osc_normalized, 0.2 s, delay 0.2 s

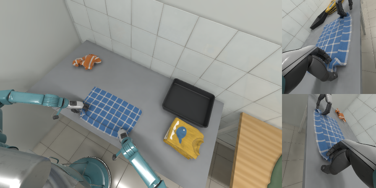R 447 -178 804, -2 -3 -100, 67 74 -4, 36, tips 15 21 124, 21 72 125, 4 72 125. L 476 176 804, -1 1 -100, -71 71 2, 43, tips 15 -18 124, 21 -76 125, 4 -76 126. Base. Camera 343 -291 1692, 45 15 -88, 45 -89 7

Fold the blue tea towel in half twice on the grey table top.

[0.071, 0.004, -0.002, 0.000, 0.000, 0.000, 0.26, 0.000, 0.000, 0.000, 0.000, 0.000, 0.000, 0.000, 0.000, 0.000, 0.067, 0.000, 0.002, 0.011, 0.009, 0.001, 0.10, 0.000, 0.000, 0.000, 0.000, 0.000, 0.000, 0.000, 0.000, 0.000, -0.065, 0.000, 0.000]
